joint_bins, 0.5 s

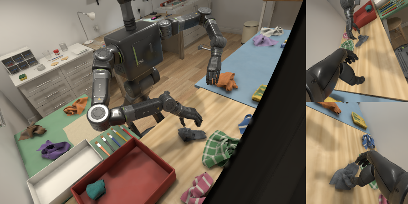R joints 64 42 -86 109 57 -47 16, 423 -59 893, 1 1 -100, 56 83 2, 50, tips 15 14 124, 21 79 125, 4 79 125, -13 79 121, -27 82 110. L joints 84 80 -100 122 106 -42 -39, 347 245 968, 3 -7 -100, -37 92 -7, 62, tips 15 -8 124, 21 -85 125, 4 -85 125, -13 -86 122, -28 -88 110. Torso joints 358. Base. Camera 843 -561 1619, -63 44 -64, 68 72 -17

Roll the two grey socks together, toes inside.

136 114 121 112 142 104 122 91 128 135 128 128 121 128 128 121 128 128 121 128 128 121 128 128 128 128 128 128 128 128 165 128 128 128 128 128 128 128 128 128 128 128 128 128 128 128 128 128 128 128
